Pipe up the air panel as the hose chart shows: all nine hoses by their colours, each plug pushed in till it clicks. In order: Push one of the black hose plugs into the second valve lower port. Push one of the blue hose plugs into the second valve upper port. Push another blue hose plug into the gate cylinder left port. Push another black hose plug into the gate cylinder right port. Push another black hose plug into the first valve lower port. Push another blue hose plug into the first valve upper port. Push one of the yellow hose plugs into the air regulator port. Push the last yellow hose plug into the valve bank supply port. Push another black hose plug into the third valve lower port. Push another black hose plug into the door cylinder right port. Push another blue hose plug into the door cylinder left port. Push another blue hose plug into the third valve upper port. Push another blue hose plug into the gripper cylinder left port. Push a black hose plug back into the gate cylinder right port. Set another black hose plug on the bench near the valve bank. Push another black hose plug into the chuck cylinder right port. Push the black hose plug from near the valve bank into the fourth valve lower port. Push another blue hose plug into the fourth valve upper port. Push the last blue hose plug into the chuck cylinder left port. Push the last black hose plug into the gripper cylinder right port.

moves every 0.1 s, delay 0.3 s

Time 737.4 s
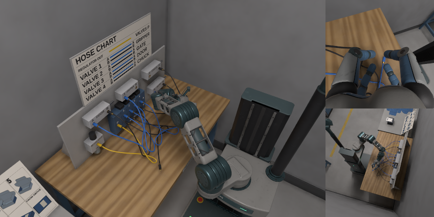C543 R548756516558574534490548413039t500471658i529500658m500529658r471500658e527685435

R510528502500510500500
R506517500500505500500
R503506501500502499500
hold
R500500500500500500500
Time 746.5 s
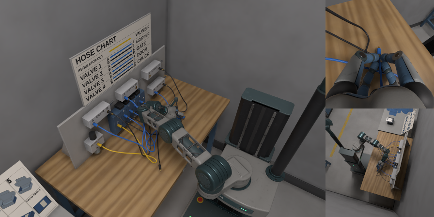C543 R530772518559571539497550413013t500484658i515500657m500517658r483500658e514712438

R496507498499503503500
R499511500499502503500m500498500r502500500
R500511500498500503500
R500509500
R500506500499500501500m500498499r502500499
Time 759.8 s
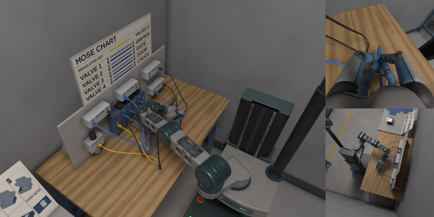C543 R532768518563565543502554416013t500484658i515500657m500516658r485500657e514717436

hold
hold
R500493501500498500500t500502499i497500499m500496498r503500499
R500485502501494499500t500505497i492500496m500491495r508500496
R501472503501489499500t500502499i497500499m500496498r503500499
R501463505501486499500t500504498i494500497m500491496r507500496
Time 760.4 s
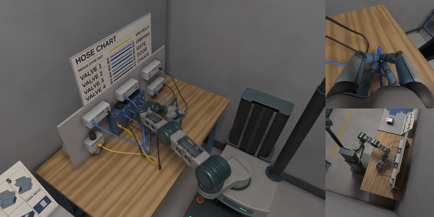C543 R532768519563565543503554416012t500485657i515500657m500516658r485500657e514716436

R501460505502484499500t500507497i490500494m500486493r513500493
R501463505502482499500t500509496i486500492m500483491r516500491
R501468503501482499500t500507496i488500493
R501473502501482499500t500506497i489500494m500485492r514500492
R500477502501482499500t500505497i490500495m500486493r513500493
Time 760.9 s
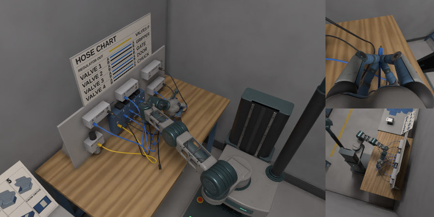C543 R532752521552563558523555420005t500489655i510500655m500514657r487500656e524707426

R501478501501482500500i491500495
R502478502501482500500t500505498m500487493e540487485
R501478503501482500500t500505498r512500494e541471487
R501480505502485499500t500504498e532450488
R501487501501489500500i492500496m500488494e521445488
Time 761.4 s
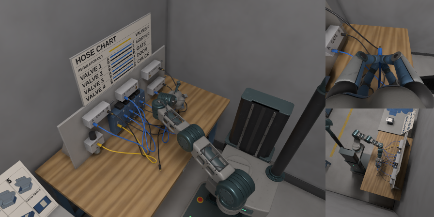C543 R532737523529561574551556435005t500489655i509500655m500513657r487500656e542701416

R500491498500490501500t500497502i505500503m500501501r499500501e517458490
R500489498499490501500i506500503e517472491
R502484501500487501500i507500504e518471492
R500481503500483500500i503500501r500500501e518468492
R497482504500482500500m500499500e515472493
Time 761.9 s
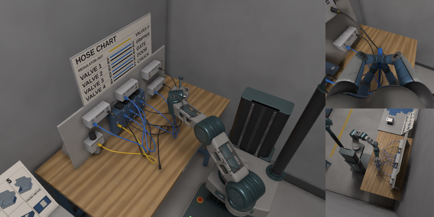C543 R532729524511560580565556449009t500487657i513500657m500515658r485500657e554679410

R495484506500482501500e511479497
R492487508501481501500m500498499e508485501
R490489508501481501500m500497499r501500499e505490506
R489489509500481501500e503494510
R489489509500481501500r501500499e502497514
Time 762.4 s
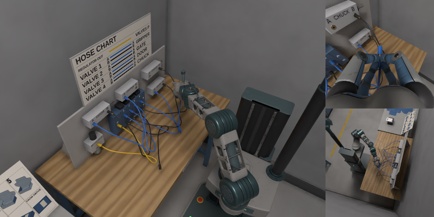C543 R530721526488559580576557469010t500486657i514500657m500516658r485500659e561666408

R490488510501481501500e502500518
R490488510501481501500m500497498r502500499e501502522
R489490510501481500500i500500501e500505527
R488492511501481500500e499507532
R485497513500481501500e497510539
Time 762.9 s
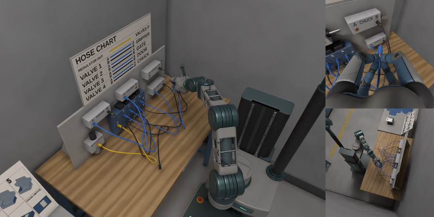C543 R523714530461557572581558498009t500486657i514500657m500515658r485500658e562665415

R482504516500481501500m500497498e496513545
R477511519501482501500i501500500e495516548
R474515520501484502500r502500499
R475515519501489502500m500496499
R478512517500493501500
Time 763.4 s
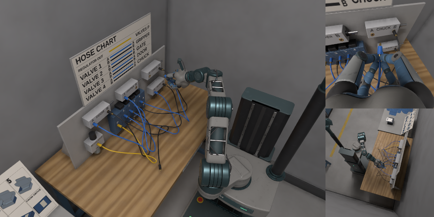C543 R514713536439556556577558525009t500486657i514500658m500515658r486500658e560670435

R483508511i501500500
R490505508m500496498
R496502503
R499500501
hold
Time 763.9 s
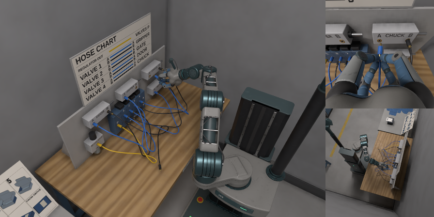C543 R503719544431555546572559537009t500486657i514500657m500514658r486500658e557677449

hold
hold
R498500501499499497500
R496499502497497494500
R494499504494496490500
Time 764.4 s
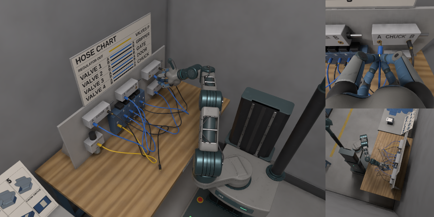C543 R502719544431555547572559537009t500486657i514500657m500514658r486500658e557677449

R494499505492496488500
R495499504493496489500r503500498
R497500502495497492500m500495498
hold
R499499500
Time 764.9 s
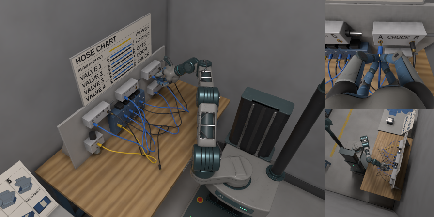C543 R500719546438569537578551536009t500486657i514500657m500514658r486500658e553676458

hold
hold
Rr503500499
hold
hold
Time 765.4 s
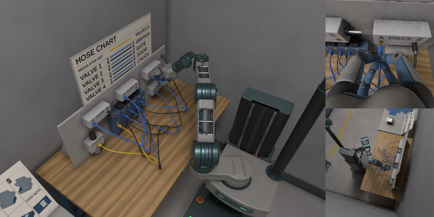C543 R499719546441573534580548536009t500486657i514500657m500514658r486500657e552676460

R499500502500499499500
R498500503500498499500i500500501
R498500504
R496500503
R495499503
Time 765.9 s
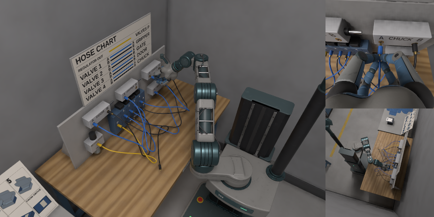C543 R499719547441574533580548537009t500486657i514500658m500514658r486500658e552676462

R495500503i501500500
R495500503
Rm500495497
R497500501
Rt500499500
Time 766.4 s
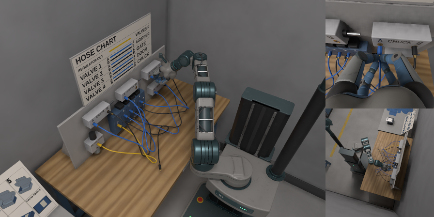C543 R497719548441574533580548537009t500486657i513500657m500514658r486500658e552677464

Ri502500501
hold
Rt500496501i506500501m500498498r500500499
R497499500500500501500
R497499500501500502500t500495501i507500501m500499498r499500499
R498499500502501504500t500499500i507500502
R498499500503502505500i508500502m500499499r499500499
R496499501504502507500t500501500i508500503m500500499r499500500
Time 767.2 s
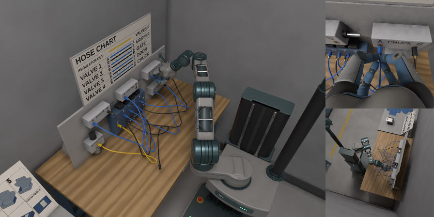C543 R497719549440573533579548537013t500482658i514500656m500515656r485500657e552677464

R496500501505502508500i500500501m500500501r499500500
R496501501505502508500t500501500i497500500m500501501
R496501501504502506500i496500499e502509495
R498501501502501504500e501507497
Rm500501501r500500501
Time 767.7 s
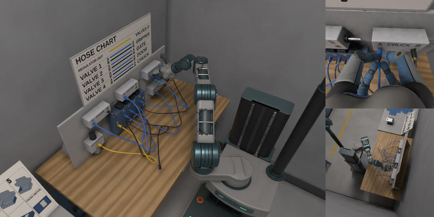C543 R495719549434563540575554538013t500483658i520500658m500515656r483500657e553678458

hold
hold
Rr501500500
hold
hold
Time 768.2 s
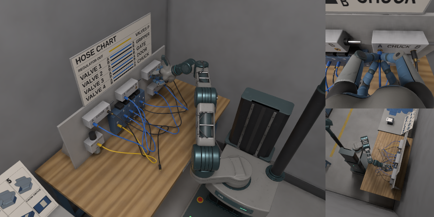C543 R494719549431559542572557539015t500483658i517500657m500517658r482500658e553680458

hold
hold
R499500501
R498500502501500501500
R497500502502500502500
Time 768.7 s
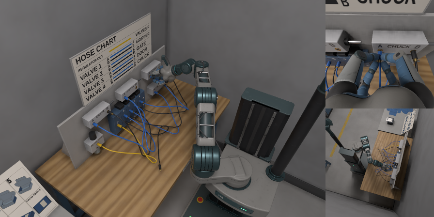C543 R494719549431559542572557539015t500483658i517500657m500517658r483500658e553680458

R497500502502500502500
Rr502500499
R499499501500500501500
R500499500m500499499
hold
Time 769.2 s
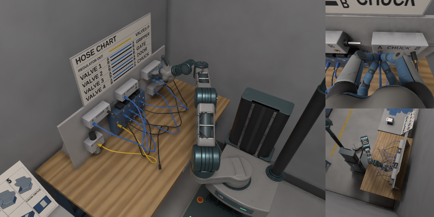C543 R493719550430557543571558540015t500483658i517500657m500517658r482500658e553680458

hold
Rt500503499i496500499m500495498r505500498
Rt500511495i484500492m500483492r516500492
Rt500519489i473500483m500471482r528500482
R499499500t500521486i469500477m500465475r535500475
R499499500500501500500t500514491i478500485m500472482r528500482
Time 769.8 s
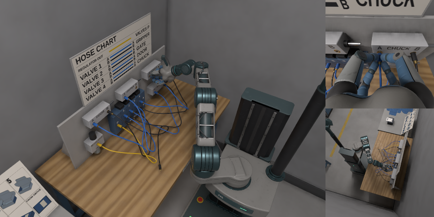C543 R493719550429556543571558540010t500487656i513500656m500516657r484500657e553680458

Rt500510494i483500489m500477486r523500486
Rt500512493i480500487m500474484r526500484
Rt500514492i478500486m500472482r528500482
Rt500515491i477500484m500470480r530500480
Rt500516490i475500483m500469479r531500479
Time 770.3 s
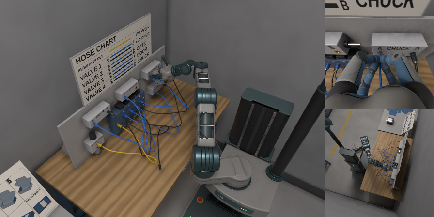C543 R493718550430556544571558539005t500490654i509500654m500515657r485500657e553680457

hold
Rt500518489i473500480m500466476r534500476
Rt500517489m500467476
R498501501500500501500r533500477
R496501502501501501500i474500481m500467477
R493501504501501501500
R490501505
R490500505
R492500504
hold
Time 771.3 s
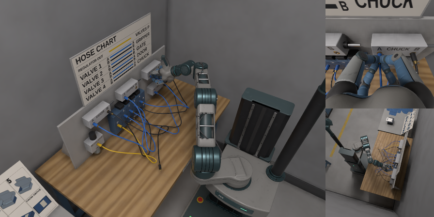C543 R492719551430555545571559539005t500491654i509500654m500515657r485500657e552681457

R494501503r533500476
R496501502
R497501501i473500480
R498500501m500467476
hold
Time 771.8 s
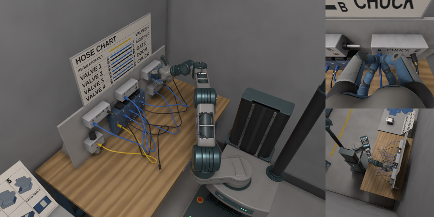C543 R492719551430555545571559539005t500491654i509500654m500515657r485500657e552680458

hold
hold
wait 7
Re499452503
Re500445505
Rt500517489e502461504
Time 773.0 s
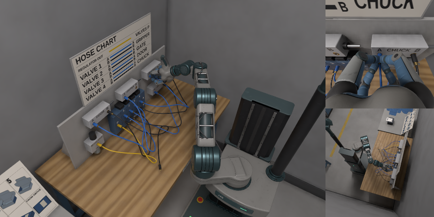C543 R492719551429555545571559539005t500491654i509500654m500515657r485500657e552680457

Re503484504
Rr534500476e503489505
Re504490504
Re506490504
Re507491505
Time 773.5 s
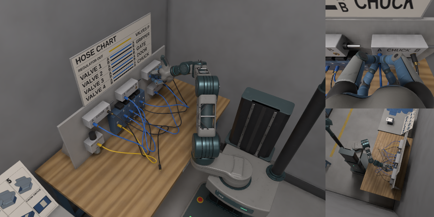C543 R492718551429555545571559539005t500491654i509500654m500514656r485500657e553663459

Re507492505
Re508493505
Re510494505
Re511495505
Re511496505
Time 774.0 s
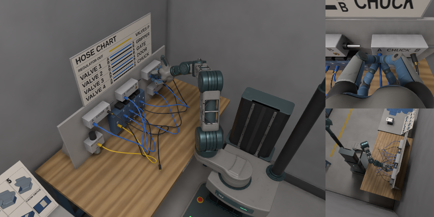C543 R492719551430555545571559539005t500491654i509500654m500515656r485500657e557658461

Re511497506
Re512497506
Re513498506
Re514499506
Re514499507
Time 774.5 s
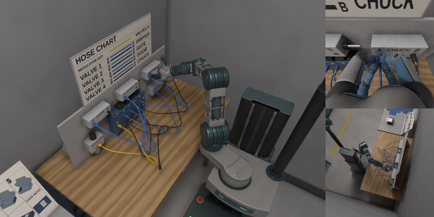C543 R492719551430555545571559539005t500491654i509500654m500515656r485500657e563656463

Re513500507
Re513500507
R498501501r533500476e513501507
R499501500t500511492i481500486m500474482r526500482e510501505
Rt500496499i499500497m500493494r507500494
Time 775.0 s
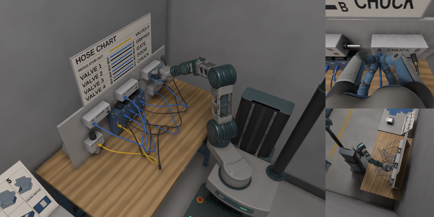C543 R492719551430555545571559539005t500491654i509500654m500515656r485500657e570656466

R500500500t500484503i516500503m500510500r490500500
R500500500t500482504i519500504m500514501r486500501
R501499500i520500505m500515502r485500502
R501498500i509500502m500509501r492500501
R501495499m500502501
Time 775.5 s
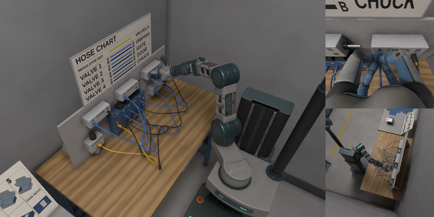C543 R492719551429555545571559539030t500475657i523500656m500524657r476500657e573656467

R503492498m500499500r501500500
R507486494
R511481490499500499500i499500500
R517476482498500497500
R522473473497500495500
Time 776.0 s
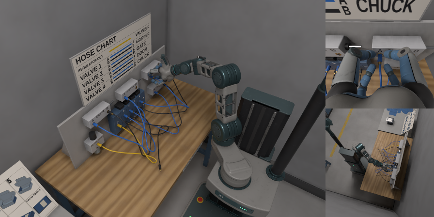C543 R493715550429555545571559539038t500472657i529500658m500529657r471500657e575655465

R518475464497500494500
R509481459497498494500
R497488454496497495500
R489493451497496496500
R485495448497495496500
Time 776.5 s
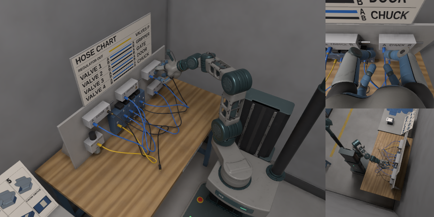C543 R502702532434563542575554537038t500472657i528500658m500529657r472500657e582652448

R485497448497494496500
R489499449498490496500
R493502450499487496500
R496503450499484496500
R497505450498481497500
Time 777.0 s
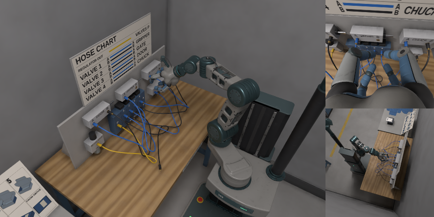C543 R495701505434568531573551545038t500472657i528500658m500529657r472500657e586654433

R498506451498480497500
R499505452499480497500
R499505451499480497500e510501502
R499506451499481497500e509501504
R500509458499481497500
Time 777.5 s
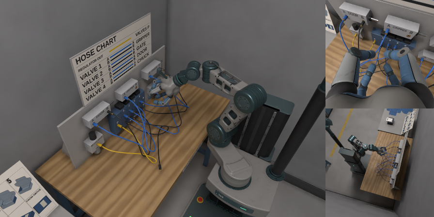C543 R494703480431572510560548564038t500472657i528500658m500529657r472500657e591656429

R501513465499480498500
R504518475500480499500
R506522482500481499500
R506524485500481499500
R506524486500480499500
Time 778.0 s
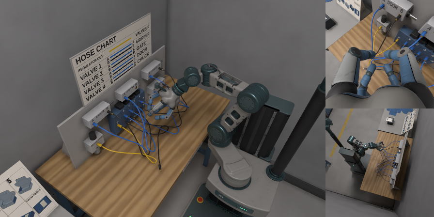C543 R495709459435575486535546582038t500472657i528500658m500529657r472500657e593656432

R506524486500481499500
R506524486500481498500
R506524486501481498500
R506524486501481499500
R506524486501481499500
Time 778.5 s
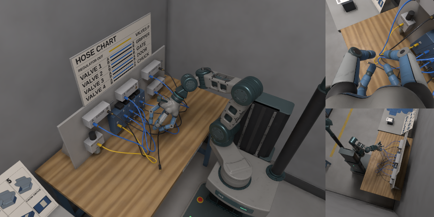C543 R498722451446576465506545589038t500472657i528500658m500529657r472500657e587653440

R506524486501481499500
R506524486501482498500
R506524486500482498500
R505520487500484499500
R504516490501487499500
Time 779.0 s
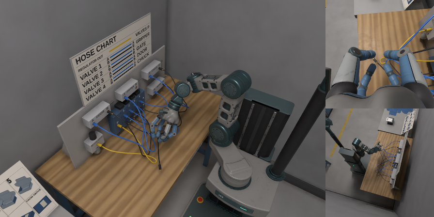C543 R502735443463578450475543587038t500472657i528500658m500529657r472500657e578652449

R503509494501493499500
R501504498500497500500
hold
hold
hold
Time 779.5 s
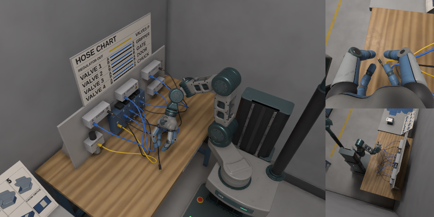C543 R504743438474579444459543580038t500472657i528500658m500529657r472500657e571653453

R500505498499498500500
R501512496498495500500
R500521493497492501500
R500527491496489502500
R500530491495487502500
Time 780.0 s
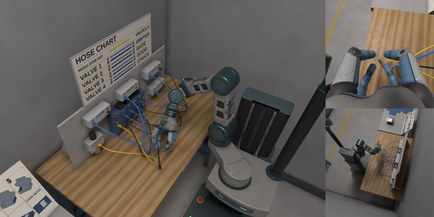C543 R504745437476578442456545578038t500472657i528500658m500529657r472500657e568654455

R499530493495488501500
R498527497496491501500
R497524501497493501500
R496522504497495501500
R496520505497495500500
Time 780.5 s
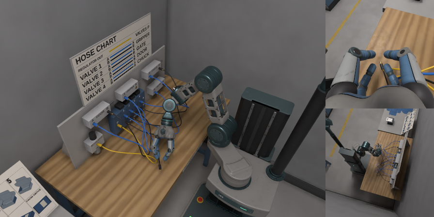C543 R504760433487572432440549563038t500472657i528500658m500529657r472500657e552661466

R496516504498496500500
R497511503
R499505502
R500501500500500500500
R500500500
